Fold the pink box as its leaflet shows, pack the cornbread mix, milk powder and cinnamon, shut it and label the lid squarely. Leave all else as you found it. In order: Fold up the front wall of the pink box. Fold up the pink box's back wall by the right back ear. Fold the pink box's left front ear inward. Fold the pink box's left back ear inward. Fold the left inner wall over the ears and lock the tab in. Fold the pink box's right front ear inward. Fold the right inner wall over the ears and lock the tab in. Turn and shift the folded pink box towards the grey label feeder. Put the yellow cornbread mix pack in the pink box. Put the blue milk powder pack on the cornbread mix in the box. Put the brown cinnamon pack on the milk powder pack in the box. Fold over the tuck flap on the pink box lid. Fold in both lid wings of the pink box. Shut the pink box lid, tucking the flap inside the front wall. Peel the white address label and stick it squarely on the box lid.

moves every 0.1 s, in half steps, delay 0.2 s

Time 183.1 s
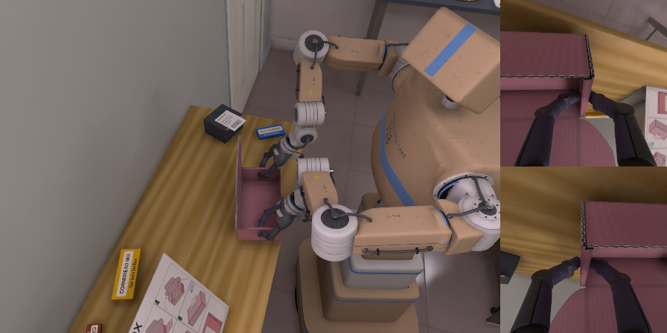C550 R509746450446584502496500400002t500490644i500509646e547656492 L508747393445584498503500400002t500509645i500490645e539670346

B526541427
B527542425
B528543423
B529543422
B527541426
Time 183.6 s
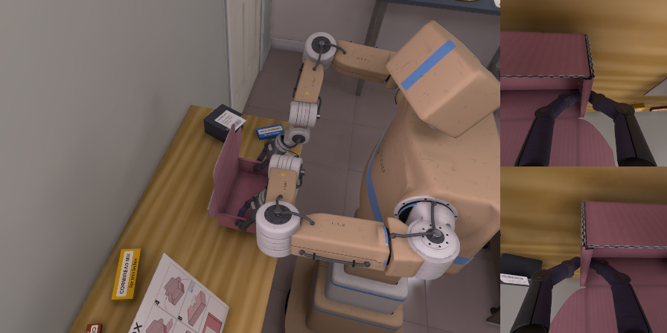C550 R506746459448584516470500404002t500490644i500509646e554656489 L490747404447584513477500403002t500509645i500490645e506670352

B525540428
B523537434
B521533441
B518528450
B513522461
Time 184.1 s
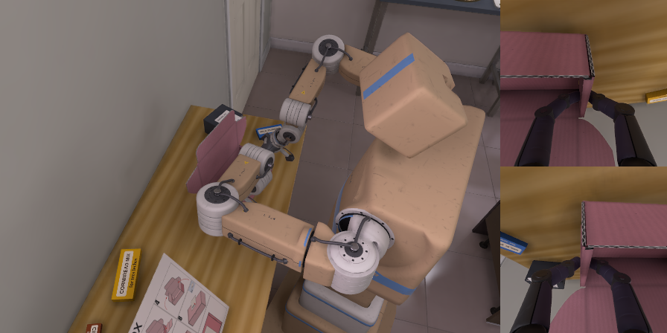C550 R506746468454584529446500416002t500490644i500509646e560655485 L475747420452584526452500412002t500509645i500490645e478669364

B509516473
R506496500 B505509485
hold
hold
hold
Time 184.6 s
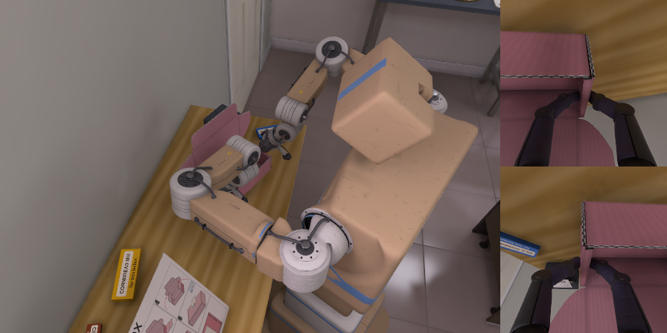C550 R506746472458584534437500422002t500490644i500509646e562655484 L470747428455584532443500418002t500509645i500490645e469669371

hold
R501506498 L501506498
R501516498 L501516498e500504500
R503520499 L503520499e501502503
R503520499 L503520499e503502503
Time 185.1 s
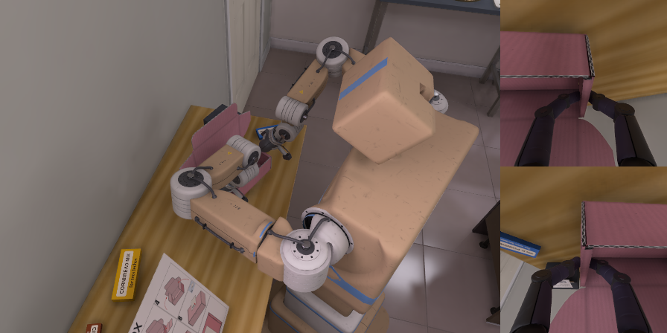C550 R506747473458584534437500422002t500490644i500509646e561657483 L470748428455584531443500418002t500509645i500490645e469670371

R503520499 L503520499e501502503
R503518499 L503518499e503504503
R503510499 Le503500503
L503500497
hold
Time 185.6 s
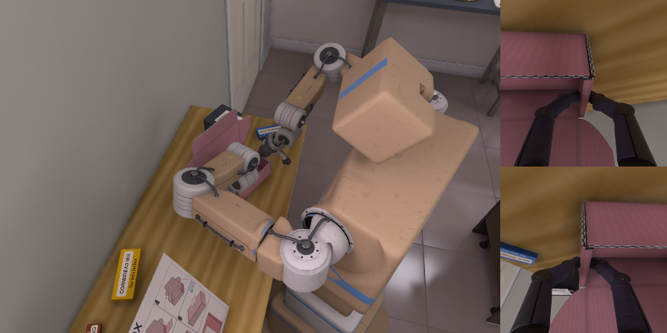C550 R506753473458584534437500422002t500490644i500509646e561661483 L470754428455584531443500418002t500509645i500490645e470670372

hold
R503506499t500522488i500465478 L503500499t500476487i500533480
R503512499t500508497i500487495 Lt500491496i500512495e501496503
R501508498t500499500i500501500 Lt500501500i500499500
Rt500497500i500503500 L501500498t500503500i500497500
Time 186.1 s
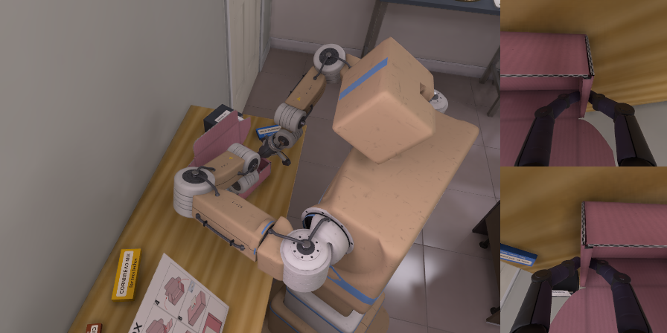C550 R506754473458584534437500422003t500490645i500509646e561662483 L471754428455584532443500418003t500509645i500490645e471670372

Rt500496500i500505500 Lt500505500i500496500
Rt500483500i500519500 Lt500518500i500483501
Rt500480500i500519500 Lt500519500i500481501
R503496497t500488500i500513500 L501496498500502500500t500512500i500487501
R508488496t500497500 L503490497500508500500i500496500e494484494
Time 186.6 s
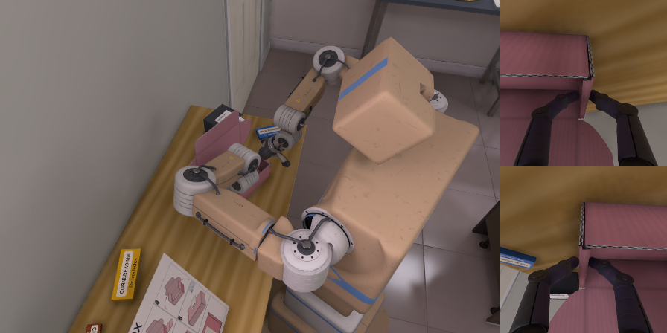C550 R506755473458584534437500422024t500478645i500519646e561662483 L470755428455584531443500418024t500521646i500480646e471670372

R509480497502502501500t500502501 L505486497500514500500e487480487
R507484498 L504488499500512500500i500501500e493490489
L503494499e496496494
hold
hold
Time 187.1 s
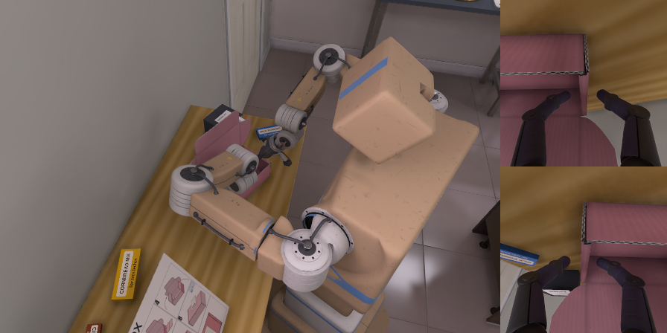C550 R507753472458584535436500423040t500471646i500528646e561661483 L471753428458584535436500423040t500529646i500472646e469667370

R503474497t500506500i500495500 L501474496t500495500i500504500
R504450495 L500450494t500491500e499456497
R509450503 L493450489t500496500i500504500e497446495
R513464513t500505500i500496500 L488464485t500496500i500504500e492464487
R511486516i500496500 L488486485t500497500i500504500e490490480
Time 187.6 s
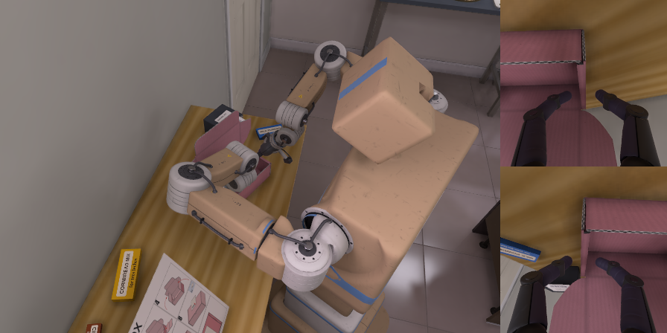C550 R507747472457584535437500423032t500476646i500525646e562656484 L470747427458584535436500423031t500523646i500475646e469659370

R509504511t500501500i500499500 L491504489i500504500e491506489
R508514507t500507498i500491498 L494514492i500504499e496510494
R504512501t500501500i500498500 L499512496t500490497i500516495
R503512499t500506498i500492498 L503512497t500497499i500505499
R501510496t500497501i500502501 L503510499t500490497i500513496
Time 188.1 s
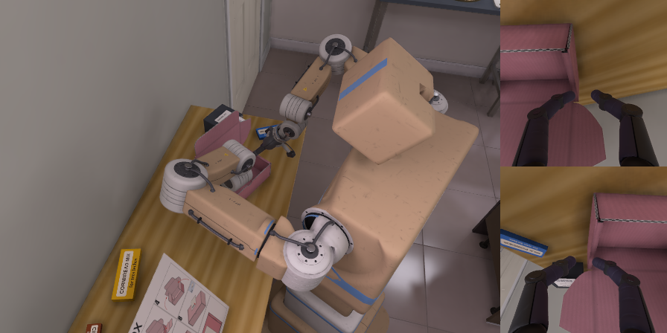C550 R510746475458584535436500423020t500482645i500519646e564656486 L467746424458584535437500423022t500519645i500480646e467659367

R503512497 L502508501t500506502i500493503
R503514497i500506503 L504508501
Ri500507504
Ri500509505 Lt500503501i500491503
Ri500510506 Li500489503
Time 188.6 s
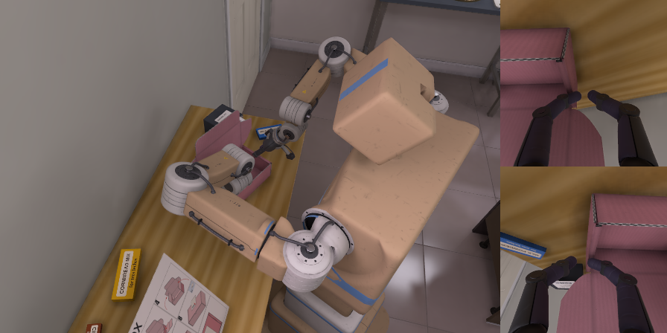C550 R509747475457583535436499423016t500481646i500513643e564657486 L467749424458584535437500423013t500518645i500489644e467661367

Ri500512506 Li500488504
R506510500i500513507 L504498501i500487504
R508492503i500515507 L504480501i500485504
R511474506499496496500i500516507 L503460499498504499500i500484504
R523460512499482496500i500511503 L502452482496518499500i500487503
R542454514500464494500i500497498 L499454458494534498500i500502500
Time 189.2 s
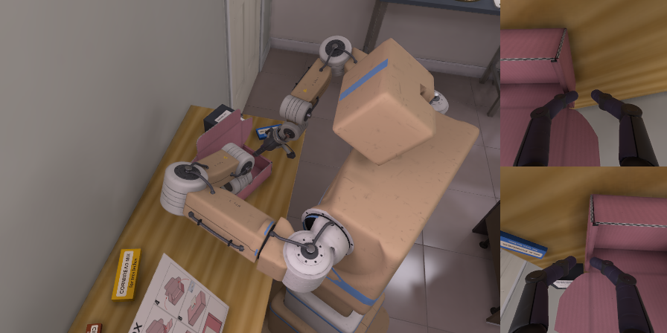C550 R510745476458584534437500422028t500480646i500525650e565655487 L467745424459584535436500424026t500520646i500477648e466658366

R553456513499452491500i500492497e593466562 L498456442492548497500i500507499
R558460515497444489500i500492497e612470562 L494458435491556497500i500508498
R559462518497442489500 L493462432489558496500
R559462518497442489500 L495464433489556494500
R559462518497440489500 L495464433489556494500
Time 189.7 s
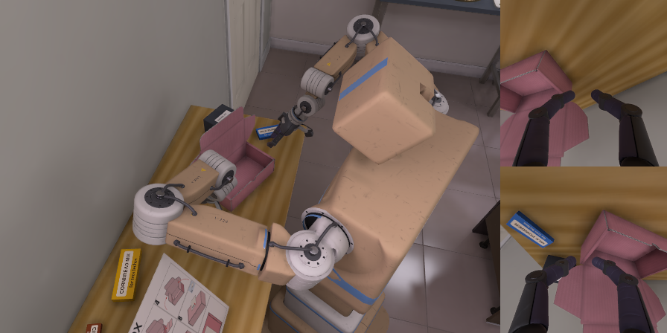C550 R523734480454588513477503403023t500480646i500520647e591646502 L466734410478588542409497458023t500520646i500480647e457650338

R559462518497440489500 L495462433489558496500
R559462519500440487500 L496462435489558496500
R555464518499444489500 L495464439489554494500e514484446
R535478509498466493500 L495478463493534496500
R514492503499488496500 L500490487496512499500
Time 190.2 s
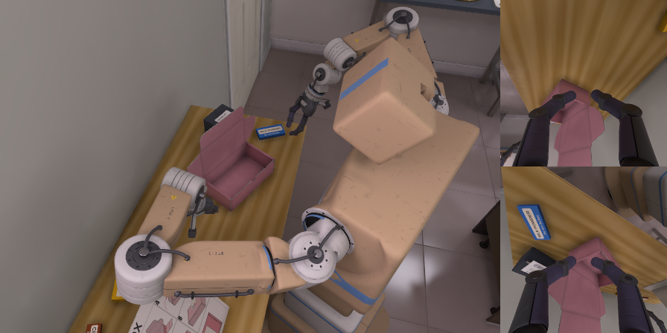C550 R539725484463592489531501405022t500480646i500519647e616644507 L466725392503592539400499510023t500520646i500481647e458647313

R502498501
L501498498
hold
R503490499e497500501 L503492499e496504505
R503478499e498502506 L503478499e494504504
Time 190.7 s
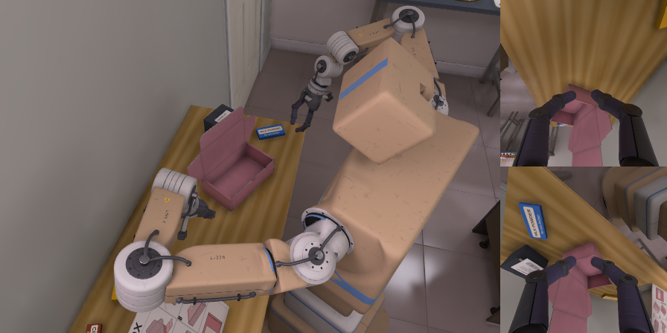C550 R541724484465593486536500407022t500480646i500519647e616644506 L465724391506593537401500515023t500520646i500481647e459647312

R502466501e498498506 L501466498e494494504
R501456498e496488505 L501456498e496486505
R503446499e497482503 L503446499e496480505
R503448499e497478503 L503448499e498476506
R503454499e495476503 L503454499e498474506
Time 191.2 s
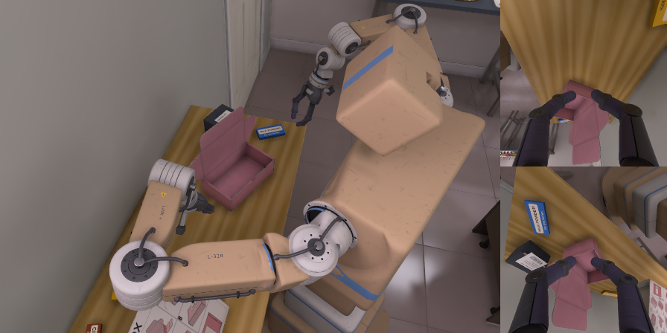C550 R541714484465593487536500407022t500480646i500519647e617642508 L465714391506593537401500515023t500520646i500481647e458644311

R501458498e495474503 L503458499e498472506
R501460498e495474503 L503460499e498474506
R501458498e496472501 L501456498e498472506
R503460499e496476501 L501460498e498474506
R503464499e496478501 L503464499e497476508
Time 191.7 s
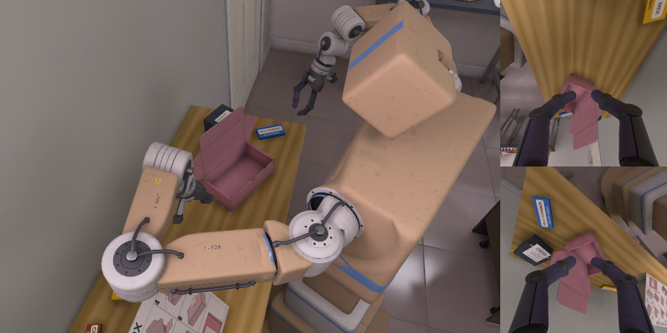C550 R540703485465593487536500407022t500480646i500519647e617634508 L465702391506593537401500515023t500520646i500481647e457637312

R503462499e496476501 L503462499e497476508
R503458499e494474500 L503458499e497474508
R501454498e493474502 L503454499e497470508
R501454498e493474502 L503454499e497472508
R503462497e494478500 L503464499e497478508
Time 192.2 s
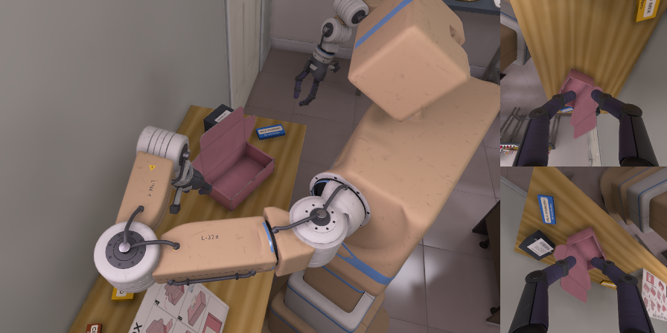C550 R541692485465593486536500407022t500480646i500519647e616627508 L465692391506593537401500515023t500520646i500481647e457629312

R503474497e494488500 L503474497e498488506
R503488499e494504500 Le498502506
Re495508503
hold
hold
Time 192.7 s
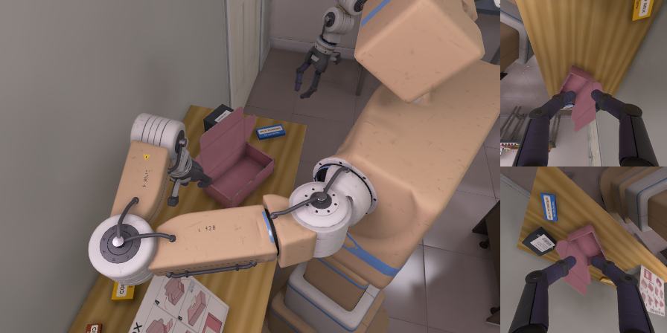C550 R541687484465593486536500407022t500480646i500519647e615625509 L465687391506593537401500515023t500520646i500481647e457627313

hold
hold
B497504494
B490512482
B483520468
B477528457
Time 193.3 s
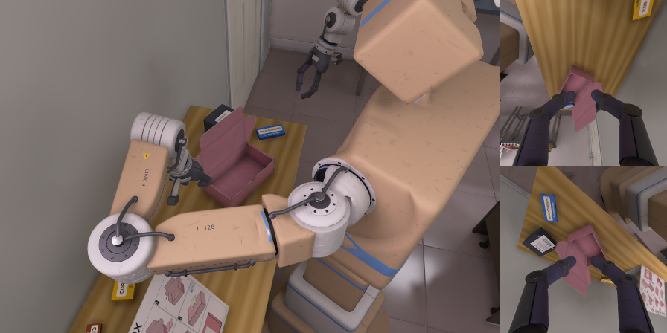C550 R543687483465593487534499406022t500480646i500519647e619625505 L466687392507593537402500517023t500520646i500481647e455627313

B472534448
B469539441
B466543435
B466542436
B467541437
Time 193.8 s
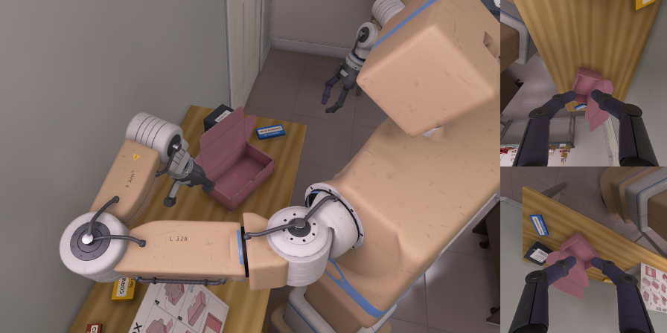C550 R564686463463593495514500401022t500480646i500519647e642625470 L469686388514593535407500537023t500520646i500481647e444627314

B472536445
B475531454
B481523465
B488515477
B495507490
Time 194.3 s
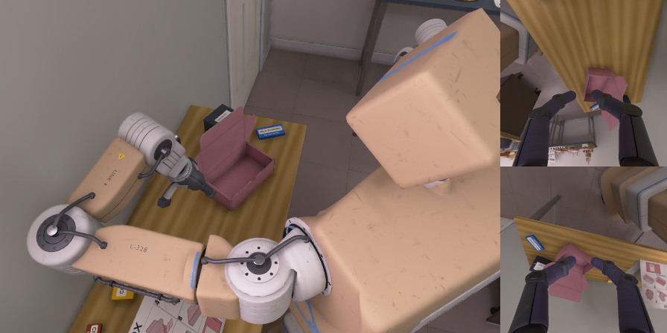C550 R579686440463593502494500400022t500480646i500519647e657625432 L471687385521593532416500554023t500520646i500481647e433627318

hold
hold
L503496497
hold
hold
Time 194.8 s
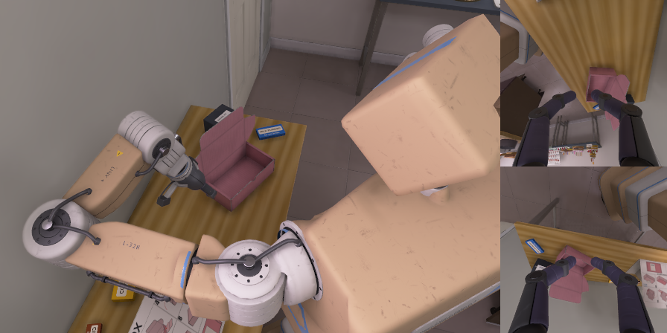C550 R580687438463593502493500400022t500480646i500519647e658625428 L472687386521593531417500556023t500520646i500481647e431627319

hold
hold
hold
hold
L455496483500486500500t500506500i500494500e491482463
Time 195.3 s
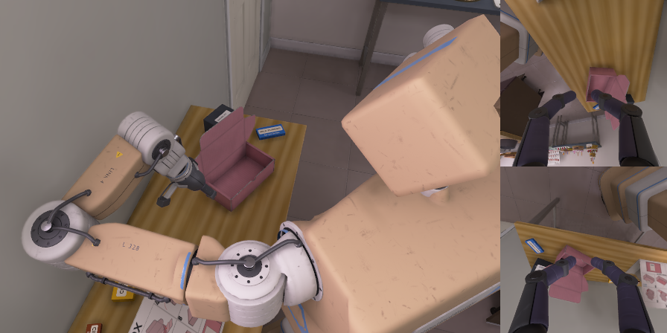C550 R580687438463593503493500400022t500480646i500519647e658625428 L472687385521593531417500556023t500520646i500481647e431627319

L409496468500474500500t500518500i500482500e485466425
L389496459500468500500t500528500i500472500e492466422
L393498460500468500500e497480434
L394498463500468500500
L396496465499468502500
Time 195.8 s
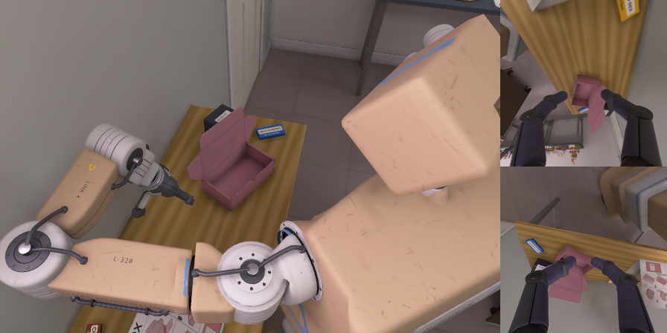C550 R580686438463593503493500400022t500480646i500519647e658625428 L450686378514593535407501536070t500544646i500458647e429621302

L396496465499468502500
L396496464499468502500
L398498464499470502500
L402502465499472502500
L427520474499478502500
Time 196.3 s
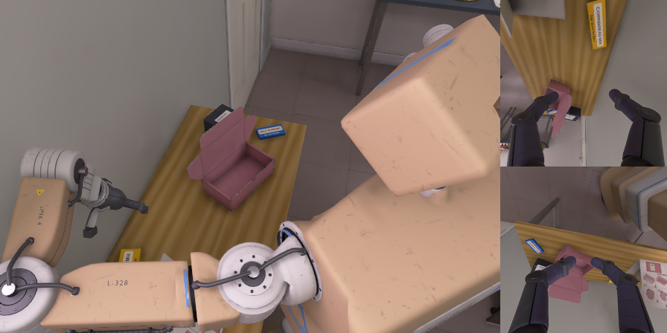C550 R580686438463593503493500400022t500480646i500519647e658625428 L420686369504593537400501507079t500548646i500452647e430622292

L455542483499484502500
L479562493
L496574499
L503582499
L504580499
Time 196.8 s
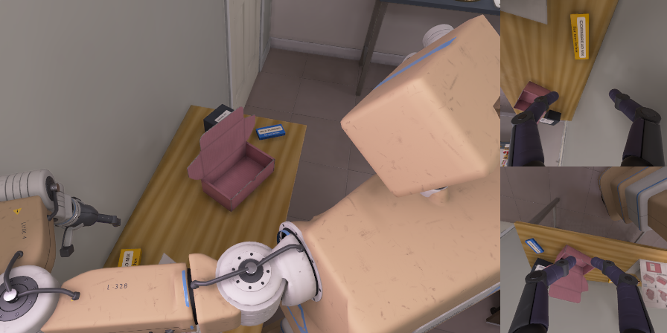C550 R580686438463593503493500400022t500480646i500519647e658625428 L408700365499593537400501495079t500548646i500452647e430626291

L504582499
L504580499
L504582499
L504580499
L504580499
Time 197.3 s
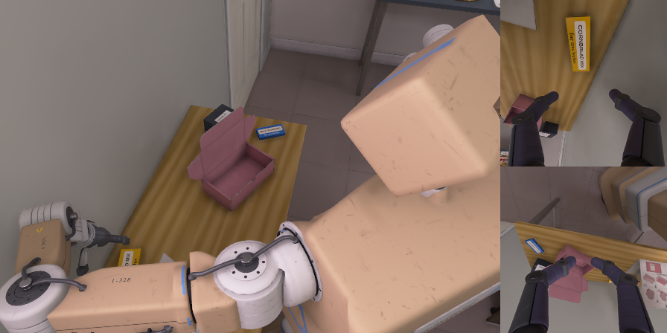C550 R580686438463593503493500400022t500480646i500519647e658625428 L408723366499593537400501495080t500548646i500452647e430634295

L504574499
L503544499
hold
hold
hold
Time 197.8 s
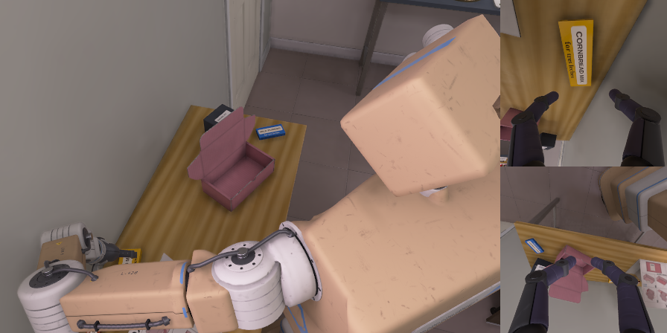C550 R580686438463593503493500400022t500480646i500519647e658625428 L408739366499593537400501495080t500548646i500452647e431641299

hold
hold
L504496499
hold
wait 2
L507526492
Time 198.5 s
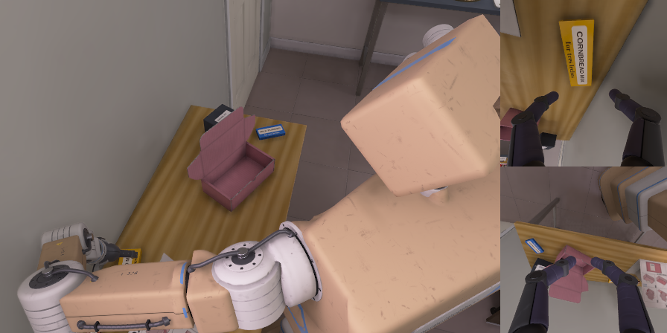C550 R580686438463593503493500400022t500480646i500519647e658625428 L408739366499593537400500495080t500548646i500452647e430640299

L511556485e505526516
L512566483e509532518
L511562487e513536517
L509556492e513536523
L506548502
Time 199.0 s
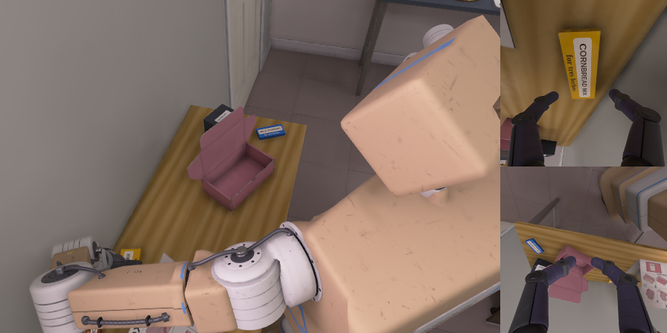C550 R580686438463593503493500400022t500480646i500519647e658625428 L410752363499593537400501495080t500548646i500452647e432647302

L503542509
L503536511501498503500
L502522507
hold
L503496499500500500500
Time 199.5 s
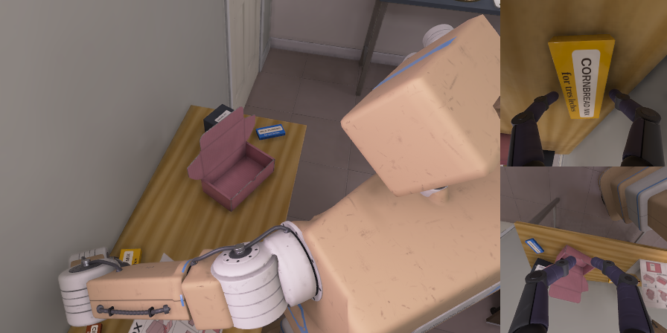C550 R580687438463593503493500400022t500480646i500519647e658625428 L410764365498593537400500495080t500548646i500452647e436656309

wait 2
Lt500494500i500505500
hold
Li500505500
Lt500496500i500505500
Lt500496500i500505500
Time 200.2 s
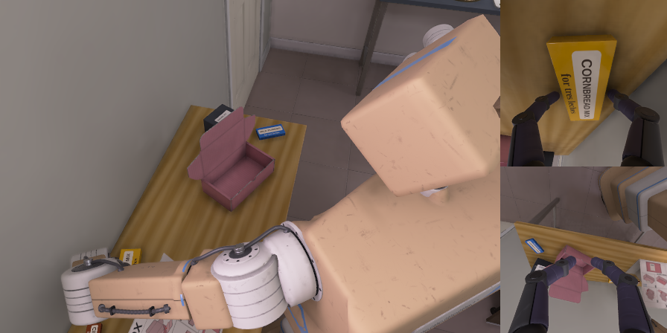C550 R580686438463593503493500400022t500480646i500519647e658625428 L410764365498593537400500495071t500544646i500456647e436656309

Lt500496500i500505500
Lt500495500i500505500
Lt500495500i500505500
Lt500495500i500505500
Lt500498500i500503500
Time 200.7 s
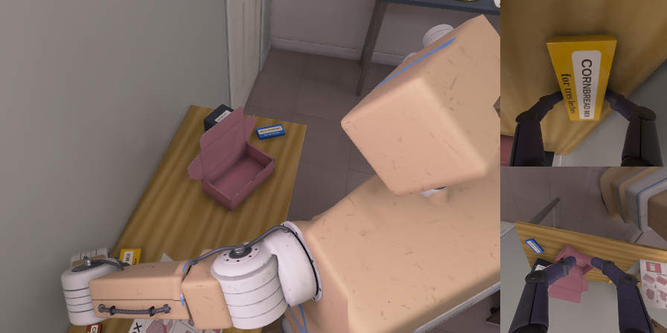C550 R580686438463593503493500400022t500480646i500519647e658625428 L410764365498593537400500495058t500537646i500462647e436656309

Lt500495499i500508499
Li500509499
Lt500494499i500510499
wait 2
L503490499
L501482498t500494499
L501468498
L503452499
L503430499
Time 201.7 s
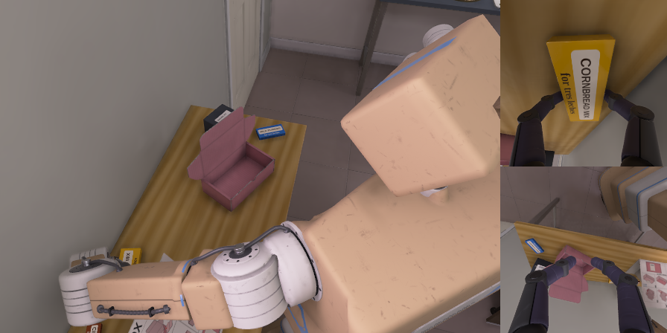C550 R580686438463593503493500400022t500480646i500519647e658625428 L410762365498593537400500495056t500537646i500463647e435653307

L501410498
L503400499
L503400499
L503400499
L503400499
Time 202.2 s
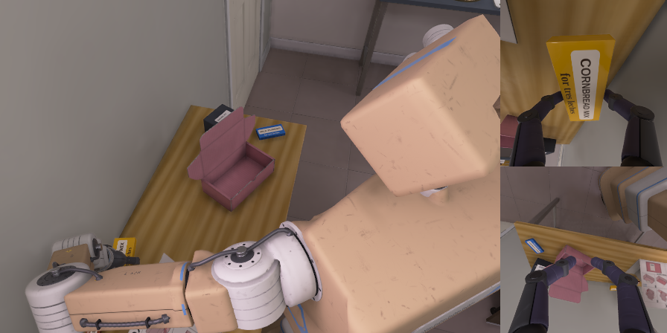C550 R580686438463593503493500400022t500480646i500519647e658625428 L410741365498593538400500495056t500536646i500463647e430639297

L503402499
L503400499
L503402499
L503400499
L504400499
